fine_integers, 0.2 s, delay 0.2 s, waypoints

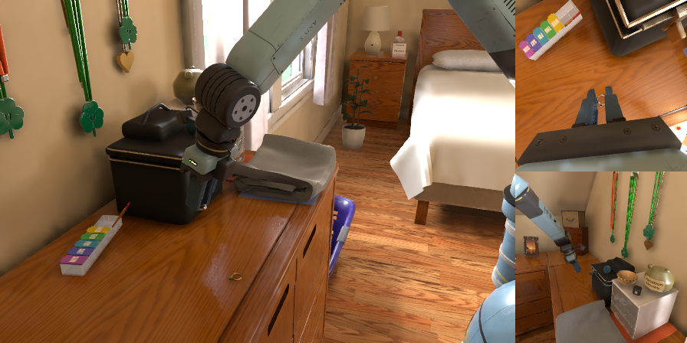R 410 686 879, 30 18 -94, 52 -85 0, 18. Camera -296 894 1250, 83 -39 -40, -43 -90 0
40969,68596,87899,-28907,-8172,-5195,1798

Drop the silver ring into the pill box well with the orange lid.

46133,77220,89899,-28493,-8864,-5392,1020
